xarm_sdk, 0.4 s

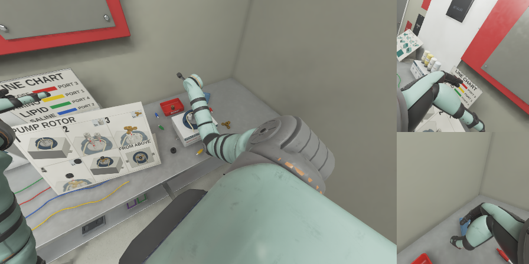R 573 -509 127, 63 2 -78, 3 -100 -1, 18, tips 13 18 104, 13 61 105, 5 37 62. L 507 46 412, 62 -75 -21, -76 -65 8, 81, tips 13 10 103, 18 -89 104, 3 -89 105. Base. Head -45 52. Camera 67 -54 610, 40 -44 -80, -71 -71 3
right.set_servo_cartesian([572.9, -508.7, 127.2, -179.6, -39.1, 1.4])
right.set_gripper_position(191)
right.move_thumb(12.8, 18.0, 104.1)
right.move_index(12.8, 60.6, 105.0)
right.move_middle(5.3, 37.0, 61.7)
left.set_servo_cartesian([507.0, 46.2, 411.9, 160.2, -76.8, -30.0])
left.set_gripper_position(850)
left.move_thumb(12.7, 10.3, 103.3)
left.move_index(17.8, -89.0, 104.3)
left.move_middle(3.4, -89.5, 105.3)
base.move(0.0, 0.0, 0.0)
head.move(-44.9, 51.7)

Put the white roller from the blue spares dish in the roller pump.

right.set_servo_cartesian([545.8, -592.0, 90.7, -179.6, -43.8, 8.6])
right.move_thumb(12.6, 17.9, 104.1)
right.move_index(12.6, 60.5, 105.0)
right.move_middle(5.3, 37.1, 61.9)
left.set_servo_cartesian([506.9, 45.5, 412.0, 160.1, -76.8, -29.9])
head.move(-44.8, 51.6)
